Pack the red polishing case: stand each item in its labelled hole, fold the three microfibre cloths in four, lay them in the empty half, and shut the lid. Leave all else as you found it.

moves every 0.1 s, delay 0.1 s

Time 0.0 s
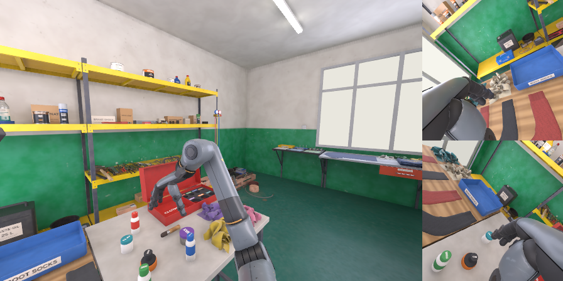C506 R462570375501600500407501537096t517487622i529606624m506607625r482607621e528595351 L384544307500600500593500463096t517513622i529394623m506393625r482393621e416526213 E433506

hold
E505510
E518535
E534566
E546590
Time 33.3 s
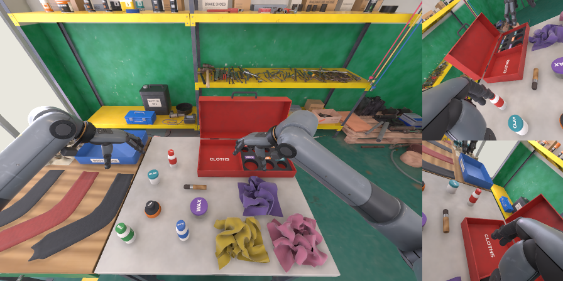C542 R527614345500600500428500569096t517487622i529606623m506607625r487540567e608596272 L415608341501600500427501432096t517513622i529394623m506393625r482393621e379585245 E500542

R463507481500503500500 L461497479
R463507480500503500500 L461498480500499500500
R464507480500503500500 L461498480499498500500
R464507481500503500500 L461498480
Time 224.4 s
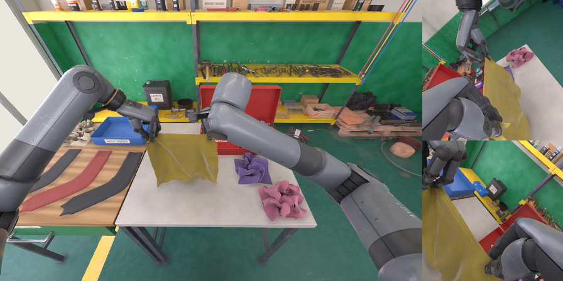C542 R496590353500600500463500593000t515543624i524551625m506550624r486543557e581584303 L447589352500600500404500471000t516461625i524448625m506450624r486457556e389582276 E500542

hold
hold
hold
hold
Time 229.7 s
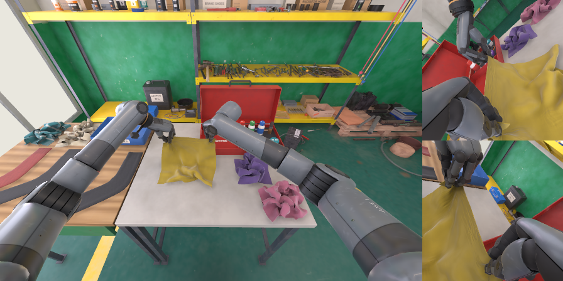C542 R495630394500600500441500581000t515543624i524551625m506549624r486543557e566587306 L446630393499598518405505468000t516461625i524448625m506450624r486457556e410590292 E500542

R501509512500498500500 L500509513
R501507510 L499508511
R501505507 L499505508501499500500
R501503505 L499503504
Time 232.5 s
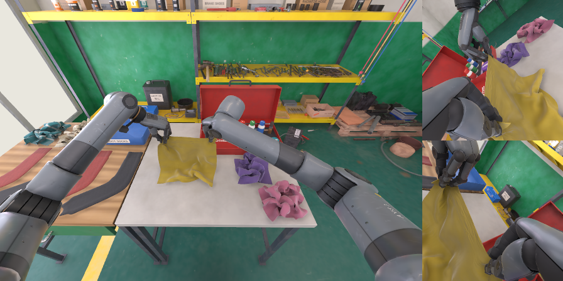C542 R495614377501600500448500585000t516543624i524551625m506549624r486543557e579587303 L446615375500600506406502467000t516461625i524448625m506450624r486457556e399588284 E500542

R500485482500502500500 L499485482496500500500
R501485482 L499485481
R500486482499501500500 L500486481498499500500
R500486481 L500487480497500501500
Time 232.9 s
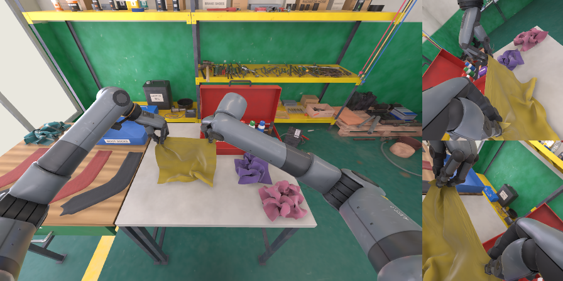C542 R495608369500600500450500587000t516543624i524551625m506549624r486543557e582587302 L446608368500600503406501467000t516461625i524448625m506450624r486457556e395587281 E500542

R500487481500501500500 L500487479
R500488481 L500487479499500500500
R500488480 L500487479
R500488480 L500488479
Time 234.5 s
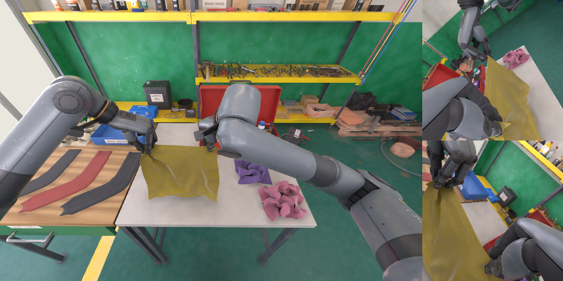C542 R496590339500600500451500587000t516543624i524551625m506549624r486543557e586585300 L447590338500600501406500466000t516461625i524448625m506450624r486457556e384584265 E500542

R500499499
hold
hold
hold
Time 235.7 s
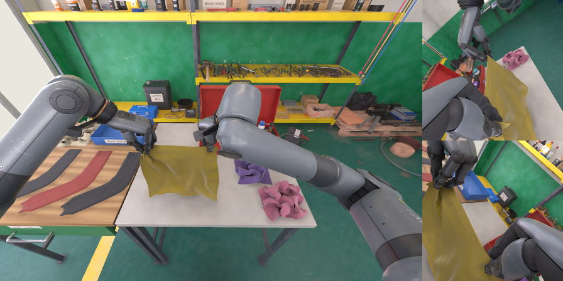C542 R496590339500600500451500587000t516543624i524551625m506549624r486543557e586586300 L447590338500600500406500466000t516461625i524448625m506450624r486457556e384585265 E500542

R500510506 L499510506
R501512509 L499512509
R501512511 L499512511
R500510513 L500510513
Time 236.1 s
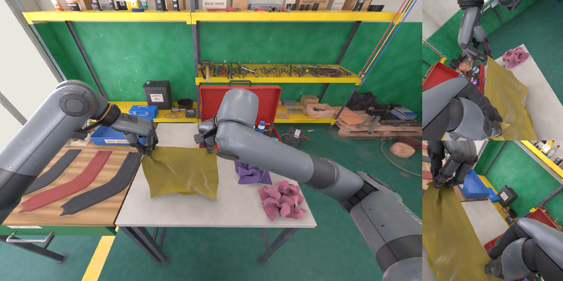C542 R496595342500600500451500587000t516543624i524551625m506549624r486543557e587587299 L447595341500600500406500466000t516461625i524448625m506450624r486457556e385586266 E500542

R500508515 L500508515501500500500
R501506516 L499505516502500500500
R501504517 L499505516
R500504517 L500504516502500500500
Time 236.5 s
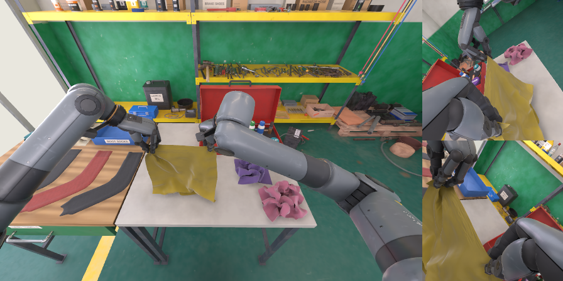C542 R496598349500600500451500587000t516543624i524551625m506549624r486543557e586587300 L447598348500600501406501467000t516461625i524448625m506450624r486457556e387586270 E500542

R500504516 L500504516503500500500
R500504516 L500504517
R501504517 L500504517502500501500
R501504517 L499505516
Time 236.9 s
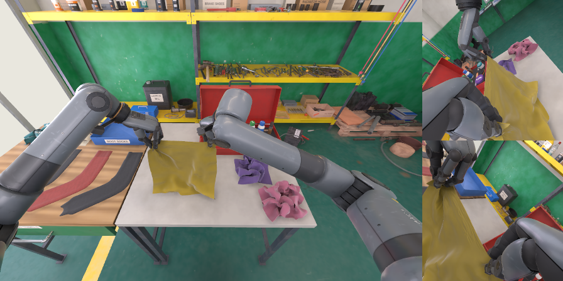C542 R495600357500600500451500587000t516543624i524551625m506549624r486543557e584587301 L447600355500600504406501467000t516461625i524448625m506450624r486457556e390587274 E500542

R501505516 L499506516502500500500
R500506515 L500506516
R500508515 L500508515502499500500
R500509515 L499509514503499500500
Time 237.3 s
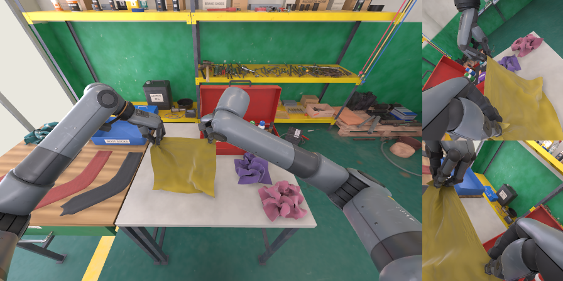C542 R495604365500600500451500587000t516543624i524551625m506549624r486543557e582586302 L446604363500600507406502467000t516461625i524448625m506450624r486457556e393587278 E500542

R501510514 L499510513
R501510513 L500510513502500500500
R501510513 L500510514
R500510514 L499510514502500500500
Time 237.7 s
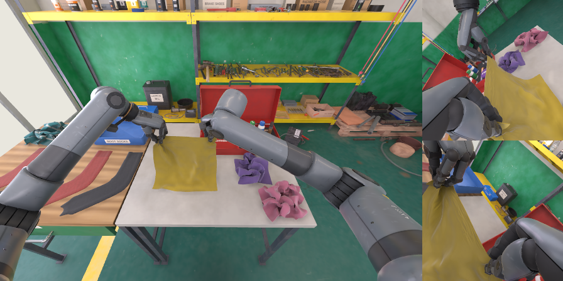C542 R495608370500600500451500587000t516543624i524551625m506549624r486543557e580587303 L446608369500600509406503467000t516461625i524448625m506450624r486457556e395588280 E500542

R500511514 L499510513502500500500
R501511514 L499510513
R501510513 L500510514502500500500
R501510513 L500511514
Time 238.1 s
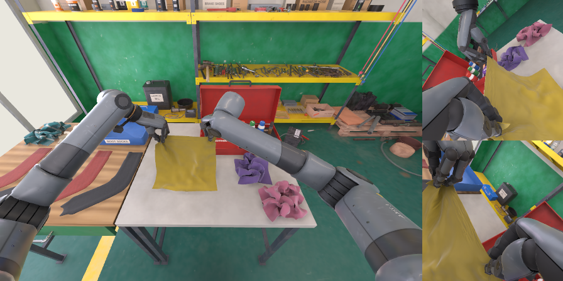C542 R495612377500600500451500587000t516543624i524551625m506549624r486543557e578587303 L446612375500599511406503467000t516461625i524448625m506450624r486457556e398589283 E500542

R501511514 L499511513502499500500
R500511513 L499511513502499501500
R500511512 L499511513502500501500
R501512512 L500511512502500500500
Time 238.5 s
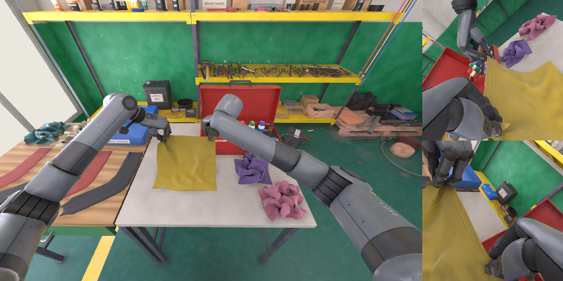C542 R494617382500600500451500587000t516543624i524551625m506549624r486543557e574587304 L446617381499599513406504467000t516461625i524448625m506450624r486457556e402589286 E500542

R501513513 L500512512
R501513512 L499512512502500500500
R501512512 L499512512
R501512512 L499512512502499500500
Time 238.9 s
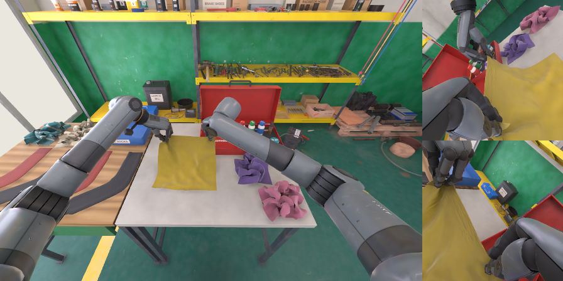C542 R495623389500600500451500587000t516543624i524551625m506549624r486543557e571587305 L446624387500599516405505468000t516461625i524448625m506450624r486457556e405589289 E500542

R501512512 L499512513502499500500
R501512512500500500500 L499512512502500500500
R501512512 L499512512
R501513512 L499512512502500500500
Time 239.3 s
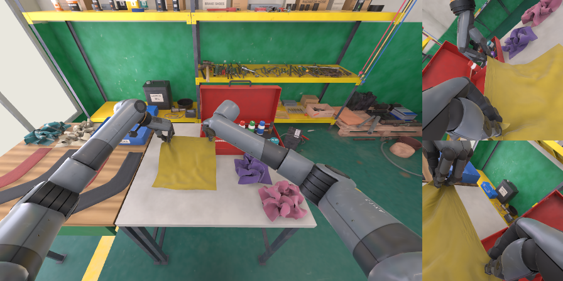C542 R494629394500600500451501587000t516543624i524551625m506549624r486543557e567587306 L446629393500598518406506468000t516461625i524448625m506450624r486457556e409589292 E500542

R501512512 L499511512
R501511511 L499510511
R501509509 L499509509501499501500
R501507506 L499506507502499501500
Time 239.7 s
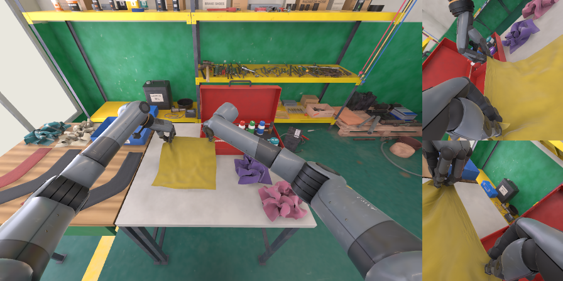C542 R494633399500600500451501587000t516543624i524551625m506549624r486543557e562586307 L446633397500598519406506468000t516461625i524448625m506450624r486457556e414588295 E500542

R501504503 L499504504
R501501501
hold
L499499500
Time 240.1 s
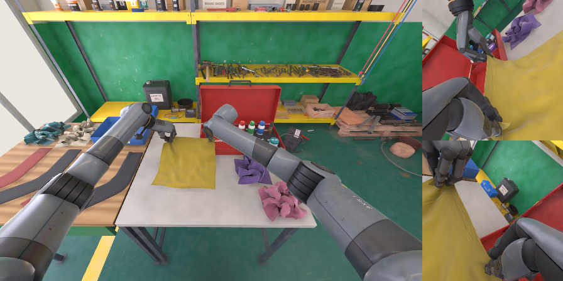C542 R494635400500600500451500587000t516543624i524551625m506549624r486543557e561586307 L445635398499598520406506467000t516461625i524448625m506450624r486457556e415588296 E500542

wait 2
R501500498 L499499499500500500500
R501499496 L498499497499501500500
R501498493500501500500 L497498494498502500500
R501498489500502501500 L497497493497503500500
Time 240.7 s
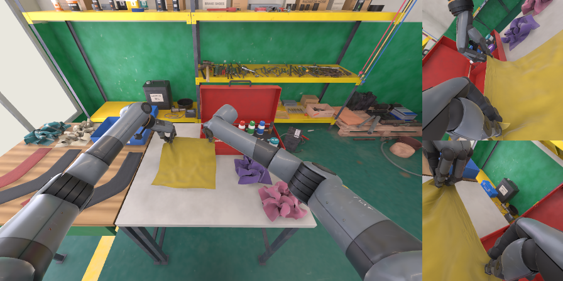C542 R494634398500600500452500588000t516543624i524551625m506549624r486543557e562587307 L445635397499598518405505470000t516461625i524448625m506450624r486457556e414588296 E500542

R501498486500502501500e514505496 L497497491496504500500
R502498485500503500500 L496497489496504500500
R501498484499503500500 L496497488496504501500
R501498484499503500500 L496497488496504501500
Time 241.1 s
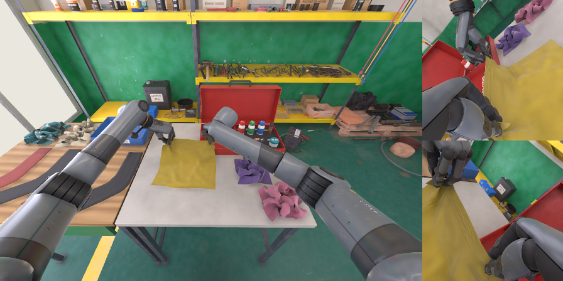C542 R494634392499600500455500589000t516543624i524551625m506549624r486543557e567590305 L444634392500599513403503475000t516461625i524448625m506449625r486457556e413587295 E500542

R501498484 L496497489495504500500
R501499484500502500500 L496497489495505500500
R501499484500503500500 L495497489496505501500
R502500483500503500500 L495498488496504501500
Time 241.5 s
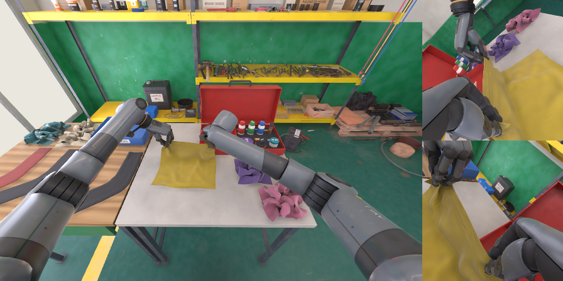C542 R494633385499600500458499591000t516543624i524551625m506549624r486543557e571593302 L444633387500600507402502482000t515461625i524448625m506449625r486457556e412586295 E500542

R501501484500503500500 L495499488495504500500
R501503484499503499500 L495499488496505500500
R502505484499503499500 L495500488497505501500
R502506485500503500500 L495503487498505501500
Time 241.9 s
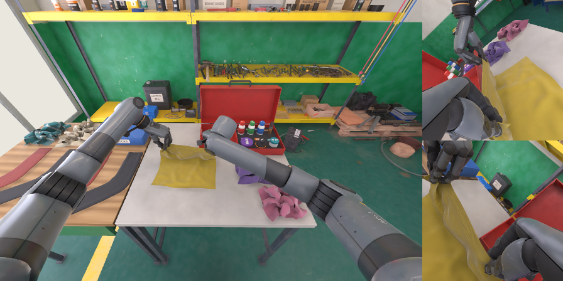C542 R494634378499600500463499593000t516543624i524551625m506549624r486543557e574596299 L442633381500600501400501491000t515461625i524448625m506449625r486457556e411586294 E500542

R501506485500503500500 L495504487499506500500
R502507484499503500500 L495505487499506500500
R502507485499503500500 L495506487499506501500
R502507485500504500500e506505494 L495506487499506501500
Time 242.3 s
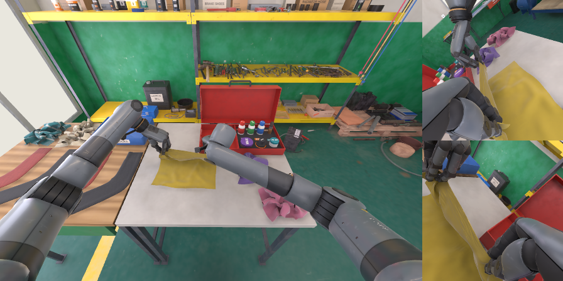C542 R494636372499600500466500594000t516543624i524551625m506549624r486543557e576599296 L441635376500600500400500500000t515461625i524448625m506448625r486457556e409588292 E500542

R502507485500504499500 L495506487500506500500
R502508485499503499500 L495506487500506500500
R501508485499503500500 L494507487500506500500
R502508486500503500500 L494507487500505500500
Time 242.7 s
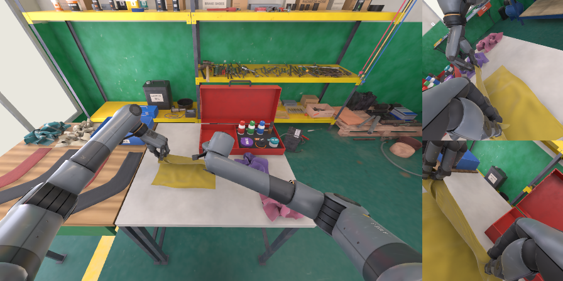C542 R494639366499600500471500596000t516543624i524552625m506549624r486543557e577602293 L440638371501600500400501510000t515461625i524448625m506448625r486457556e406590289 E500542

R502509486500503500500 L495507487500505501500
R502510487 L495508487499506501500
R502512487500502499500 L495510487499506500500
R502512488500503499500 L494512488500506500500
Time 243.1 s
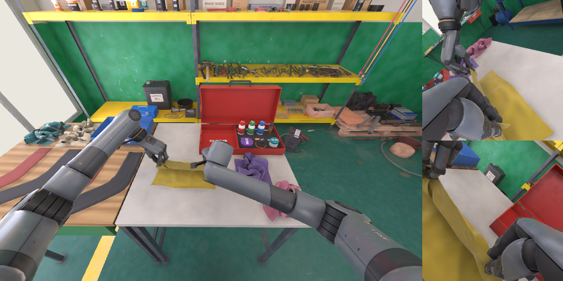C542 R493644360499600500474500597000t516543624i524552625m506549624r486543557e578605290 L439642365501600500402501519000t515461625i524448625m506448625r486457556e405592286 E500542

R502512489 L494513488500506501500
R502512489500502500500 L495513488500505501500
R503513489499503500500 L495514488500505500500
R503513489 L495514489500505500500
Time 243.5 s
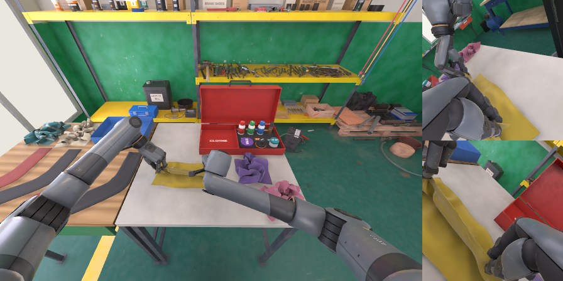C542 R493649356499600500478500597000t516543624i524552625m506549624r486543557e578608287 L438648360501600500404501528000t515460625i524448625m506448625r486457556e404595283 E500542

R502512490500502500500 L495513490500505501500
R502510492 L495511492500504501500
R502507494500501500500 L496507494500502501500
R502504496 L497504496500501500500
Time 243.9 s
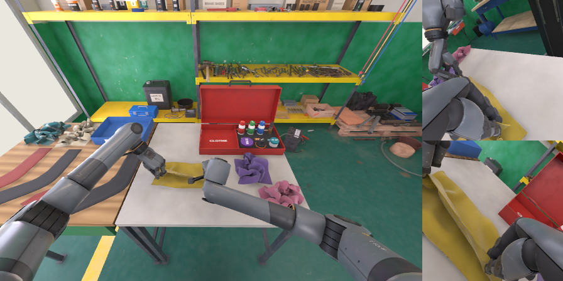C542 R494653352499600500479500598000t516543624i524552625m506549624r486543557e579610284 L437653356500600500406500534000t515460624i524448625m506449625r486457556e403596282 E500542

L499502498
hold
R501500499
hold
L499499500
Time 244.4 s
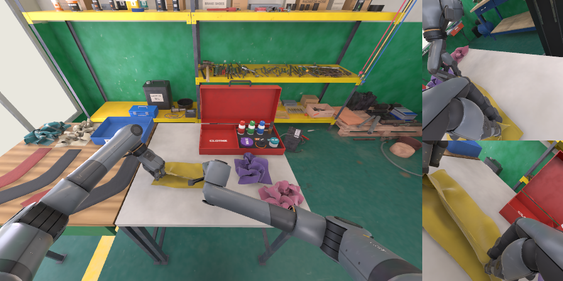C542 R494653352499600500480500598000t516543624i524552625m506549624r486543557e579610284 L437653356500600500406500535000t515460624i524448625m506449625r486457556e403596281 E500542

R501502499 L498501499
R501504498 L498503498
R501505497 L498504498
R502504497 L498503498
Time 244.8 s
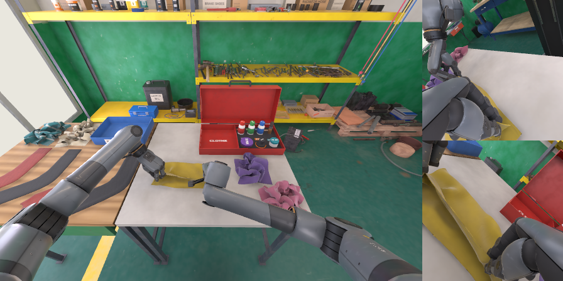C542 R494655351499600500479500598000t516543624i524552625m506549624r486543557e579611283 L437655355501600500406500535000t515460624i524448625m506449625r486457556e403597281 E500542

L498502499
hold
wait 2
Rt505531484i499482492m500488492 Lt506465482i498519491m500515491r500500501
Rt503512493i500496498m500501497r500498504 Lt504484492i500505497m500502496r500501504
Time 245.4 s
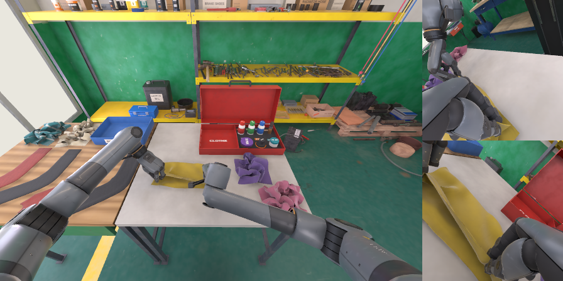C542 R494655351499600500479500598000t516543624i524552625m506549624r486543557e579611283 L437655355501600500406500535000t515460624i524448625m506449625r486457556e403597280 E500542

Rt501488500i501510500m500515500r500496507 Lt502507498i501489500m500488499r500503507
Rt501481501i502516499m500520502r500499507 Lt502516499i501485500m500483500r500501506
R500500500t500478501i501514498m500520502r500500506 Lt502518500i502483500m500484501r500500506
Rt500487500i501510499m500509500r500500504 Lt500512501i501490499m500492501r500500504
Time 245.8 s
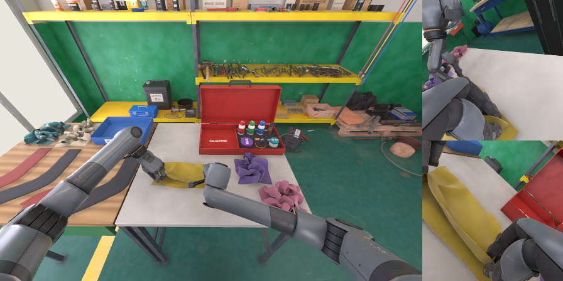C542 R494655351499600500480500598022t517528624i525566625m506568625r487541564e579611283 L436655355500600500406500535023t517472623i525434625m506432624r487459564e403597280 E500542

Rt500496500i500503500m500502500 Lt500504500i500497499
Rm500499500 Lm500501500
Rt500501500 Lt500499500
Rm500499500
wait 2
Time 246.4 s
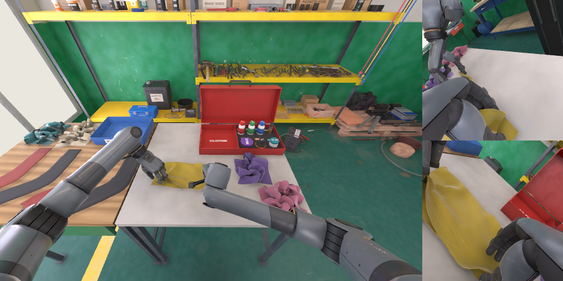C542 R494655351499600500480500598028t517524623i526569624m506569625r487540567e579611283 L436655355500600500406500534028t517476623i526431624m506431624r487460566e403597280 E500542

R500498497t500494500i501506500m500506500e502498502 L500498498
R500495493t500489500i501511500m500511500 L500495495e493497497
R500490488 L499490490
R499484484500499500500 L498485486
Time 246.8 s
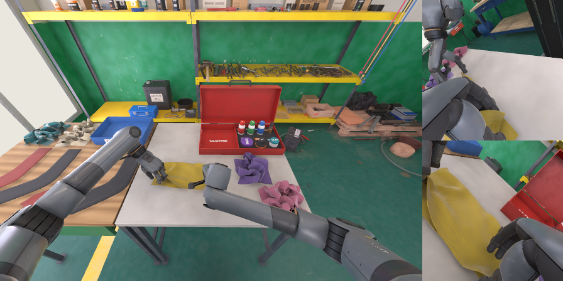C542 R494652347499600500480500598048t517515624i526579625m506579625r487540567e581610282 L436652352500600500406500534028t517476623i526431624m506431624r487460566e400596278 E500542

R499478485500495499500 L496480486499497500500
R499474489500491499500 L493477488499493500500
R499474493500489499500 L491477492500491500500
R498476496499489499500 L490478494500491500500
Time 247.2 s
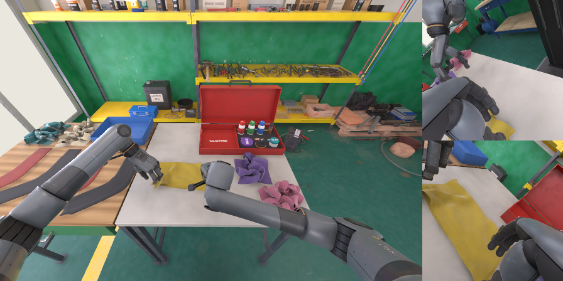C542 R494642343500600501468499595050t517513623i527580625m506580625r487540567e584608283 L433643348500600500403500526028t517476623i526431624m506431624r487460566e393594271 E500542

R496483501499489500500 L490479494499490500500
R495490505500489500500 L489482494499490500500
R494494507500489500500e503490509 L489487496500490500500
R494496507500489500500e502489509 L490492497500490500500
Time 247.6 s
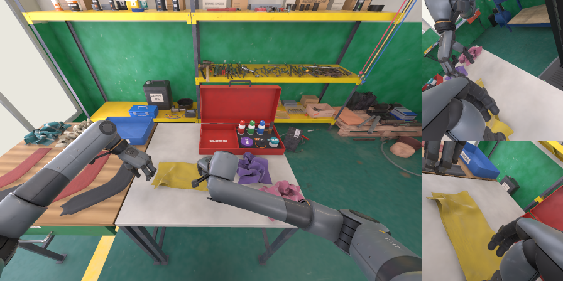C542 R492637344501600500453500588050t517513623i527580625m506580625r487540567e586604287 L429635345500600500401500511028t517476623i526431624m506431624r487460566e388592265 E500542

R493497507500489500500 L490495497500490500500
R493497508500489501500 L489495497500490500500
R493496508500489501500 L489495497500490500500
R494496508500489500500 L489495496500491500500
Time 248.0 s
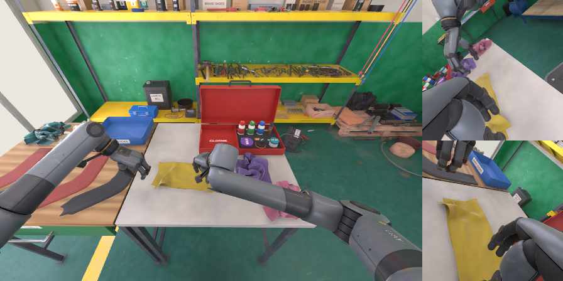C542 R489636347500600500438500579050t517513623i527580625m506580625r487540567e585601290 L424633344500600500400500495028t517476623i526431624m506431624r487460566e385591259 E500542

R494496507500489500500 L489495497500491500500
R494496507499489500500 L489495497500490500500
R494496508500489500500 L490495497500490500500
R493496508500489501500 L490495497500490500500
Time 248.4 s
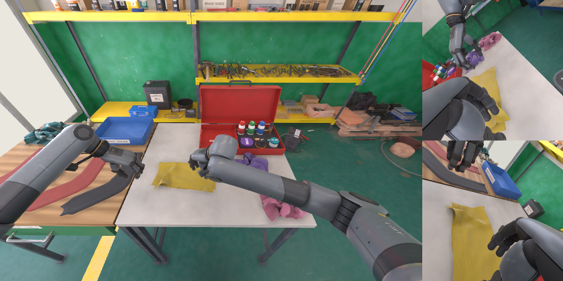C542 R485634351501600500424500565050t517513623i527580625m506580625r487540567e584597294 L418631342500600500402500478028t517476623i526431624m506431624r487460566e383590254 E500542

R493495507500489501500 L489495497500490500500
R494496507500489500500 L489495496500490500500
R493496507500489500500 L490495497500491500500
R493496507500489500500 L489495497500491500500
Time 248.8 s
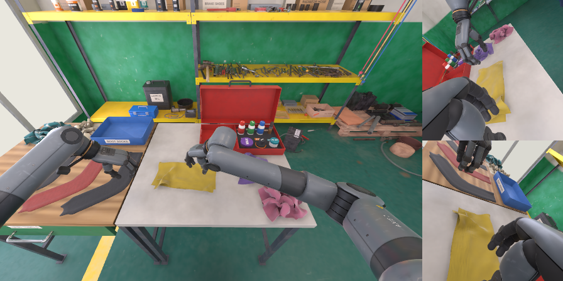C542 R482633354501600500415500553050t517513623i527580625m506580625r487540567e582593298 L414629341500600500406500466028t517476623i526431624m506431624r487460566e381588248 E500542

R493496508500489500500 L489495497500490500500
R494496508500489500500 L489496497500490500500
R494496507500489500500 L489495497500490500500
R493496507500489501500 L490495497500491500500
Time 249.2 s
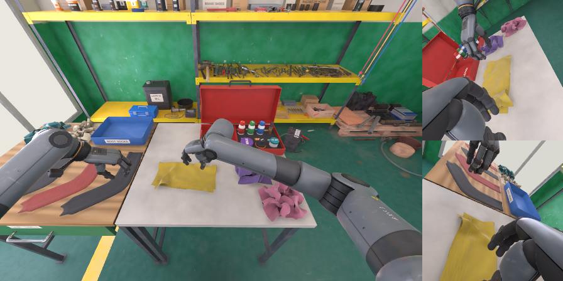C542 R479631357501600500406501535050t517513623i527580625m506580625r487540567e578589302 L408626339500600500414500450028t517476623i526431624m506431624r487460566e379587243 E500542

R494496507500490501500 L491496497500492500500
R496497506500492500500 L492496497500492500500
R497498504500494500500 L494497498500494500500
R498499502500497500500 L497499499500497500500
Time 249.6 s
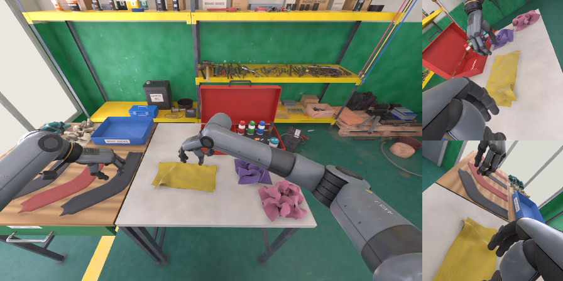C542 R477630360500600500403500524050t517513623i527580625m506580625r487540567e574587305 L405625338500600500419500441028t517476623i526431624m506431624r487460566e379586239 E500542

R499499501500499500500 L499499500
hold
hold
R499503500500499500500t500503500i500497500m500497500
R498506501500498500500t500506500i500498500
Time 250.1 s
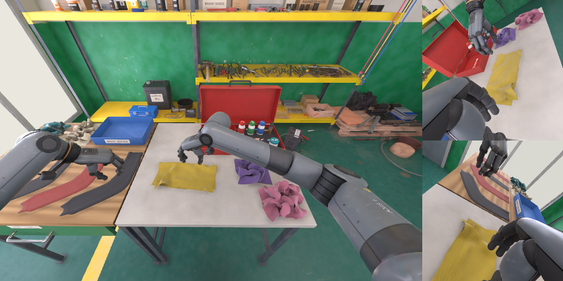C542 R477630360500600500403500524050t517513623i527580625m506580625r487540567e573586305 L405625338500600500419500441028t517476623i526431624m506431624r487460566e378586238 E500542

R495511502500497500500t500502500m500498500
R491516503500496501500t500505500i500498500m500498500
R489521504500495501500t500499500i500499500m500500499
R489524505500494501500m500501500
